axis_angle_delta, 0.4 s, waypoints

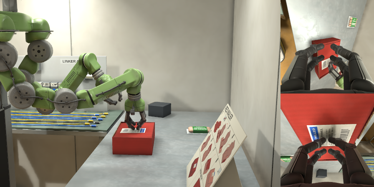R 569 93 101, 0 33 -94, -100 0 0, 5, tips 18 -10 146, 18 10 147, -18 9 146, -18 -10 147. L 457 248 189, 59 -1 -81, 81 1 59, 16, tips 19 16 147, 18 -16 146, -18 -16 147, -18 16 146. Base. Camera 736 -1481 531, -9 98 -17, 100 9 -1

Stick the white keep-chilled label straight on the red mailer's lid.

right position: -3.7 0.0 -0.5; rotation: 0.96 0.27 -0.03 0.5; gripper: 0.3; thumb: 0.1 0.1 0.0; index: 0.0 0.0 0.0; middle: 0.0 0.0 0.0; ring: 0.0 0.0 0.0
left position: -0.2 0.0 0.1; rotation: 0.57 0.66 0.48 0.5; gripper: 1.6; thumb: 0.0 0.0 0.0; index: 0.0 0.0 0.0; middle: 0.0 0.0 0.0; ring: 0.0 0.0 0.0
base: 0.0 0.0 0.0
